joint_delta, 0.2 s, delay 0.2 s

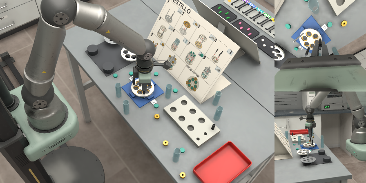R joints 19 17 -1 122 0 41 15, 427 -140 937, 0 0 -100, -58 -82 0, 10. Torso joints 506. Base. Camera -67 -767 2004, 35 47 -81, 81 -59 0

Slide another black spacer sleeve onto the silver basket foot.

R504513502507508479492497 B500500500
